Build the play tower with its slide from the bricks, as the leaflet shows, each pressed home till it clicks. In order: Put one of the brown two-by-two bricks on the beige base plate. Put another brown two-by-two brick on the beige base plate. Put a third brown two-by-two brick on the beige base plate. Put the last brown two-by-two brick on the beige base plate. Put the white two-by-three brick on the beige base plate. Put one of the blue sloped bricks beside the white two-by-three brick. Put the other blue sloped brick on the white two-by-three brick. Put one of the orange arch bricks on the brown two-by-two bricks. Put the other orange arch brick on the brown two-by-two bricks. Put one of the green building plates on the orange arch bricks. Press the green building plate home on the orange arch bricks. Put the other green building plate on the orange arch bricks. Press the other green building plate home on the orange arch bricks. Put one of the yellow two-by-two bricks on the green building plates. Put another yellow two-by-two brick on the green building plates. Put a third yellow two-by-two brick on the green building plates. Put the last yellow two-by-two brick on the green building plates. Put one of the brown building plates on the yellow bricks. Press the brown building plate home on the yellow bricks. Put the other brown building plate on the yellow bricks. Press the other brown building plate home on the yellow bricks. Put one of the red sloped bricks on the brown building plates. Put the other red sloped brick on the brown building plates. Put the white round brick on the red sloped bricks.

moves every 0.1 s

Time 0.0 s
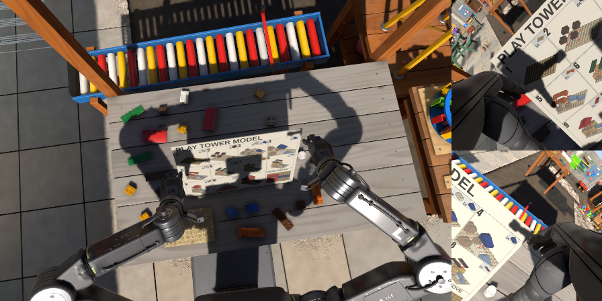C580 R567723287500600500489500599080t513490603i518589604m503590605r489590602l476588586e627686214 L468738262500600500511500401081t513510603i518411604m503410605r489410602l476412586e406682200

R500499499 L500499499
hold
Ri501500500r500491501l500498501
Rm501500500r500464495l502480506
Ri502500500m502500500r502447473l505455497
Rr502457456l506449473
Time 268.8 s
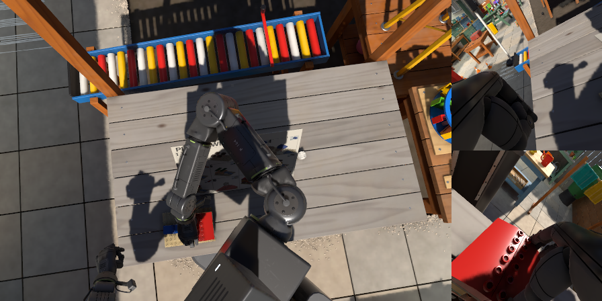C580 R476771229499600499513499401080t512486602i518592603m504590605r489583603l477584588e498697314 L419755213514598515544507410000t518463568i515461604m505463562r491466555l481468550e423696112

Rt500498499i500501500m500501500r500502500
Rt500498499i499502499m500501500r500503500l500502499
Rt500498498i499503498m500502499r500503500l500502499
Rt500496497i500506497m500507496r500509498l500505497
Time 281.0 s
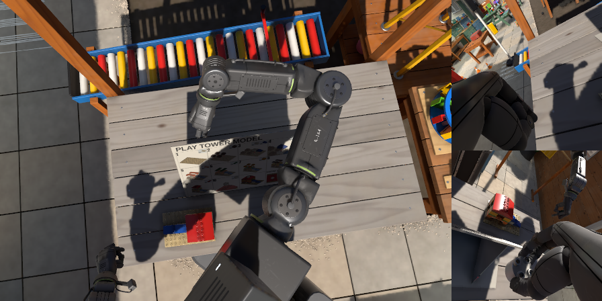C580 R487718307493600505470503405025t513520604i520558605m505558605r491535547l482535543e567681322 L419755213514598514544507410000t518463568i515461604m505463562r491466555l481468550e423696112

R488489455499477500500e470483509
R490498453499477499500e467489509
R491504451499477499500e464490508
R492510450498477499500e462494508
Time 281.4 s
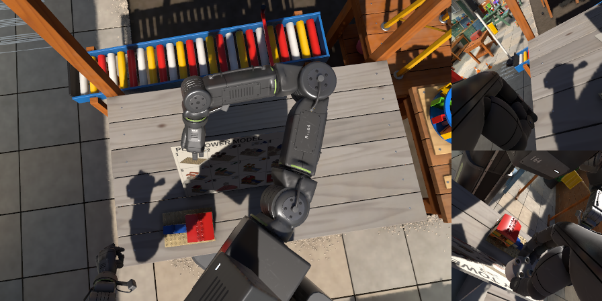C580 R483716291493600503498503400025t513520604i520558605m505558605r491535547l482535543e556676325 L419755213514598515544507410000t518463568i515461604m505463562r491466555l481468550e423696112

R492515450498477499500e456495506
R493520449498477498500
R494525448499477498500
R495528447499477498500
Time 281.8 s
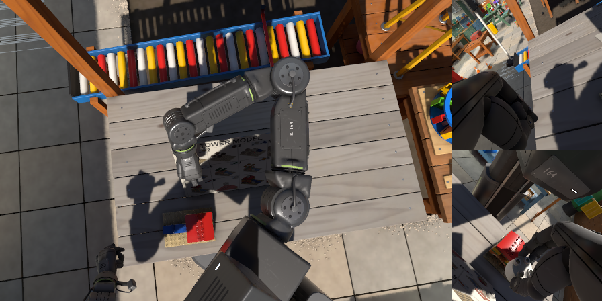C580 R480723273496600500527501404025t513520604i520558605m505558605r491535547l482535543e539675327 L419755213514598514544507410000t518463568i515461604m505463562r491466555l481468550e423696112

R495530447498477498500
R496532446498477498500e433510489
R496533446499477498500
R497535446500477498500
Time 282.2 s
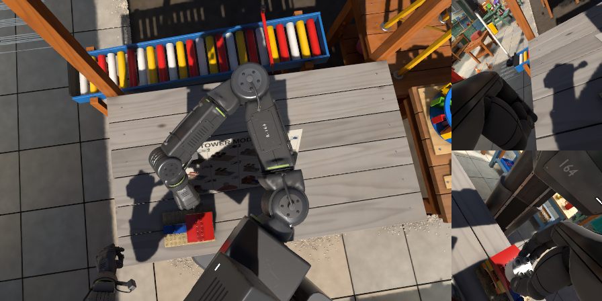C580 R479734254499600498553499415025t513520604i520558605m505558605r491535547l482535543e515678323 L419755213514598514544507410000t518463568i515461604m505463562r491466555l481468550e423695112

R497537447500477498500
R499539450500479499500e438526465
R501539455500481500500e448526465
R504539466500487501500e463522471
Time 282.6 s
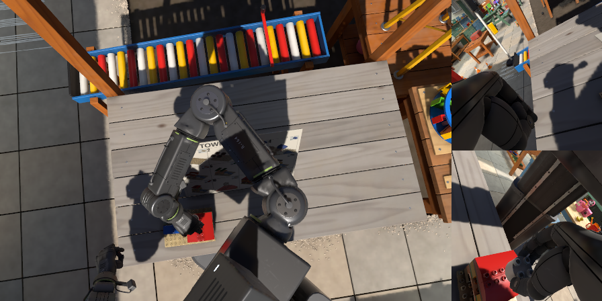C580 R478748236503600500574498433025t513520604i520558605m505558605r491535547l482535543e493686312 L419755212514598515544507410000t518463568i515461604m505463562r491466555l481468550e423695112

R507537477500492502500
R508533488
R508528495500499502500
R506518499500500502500
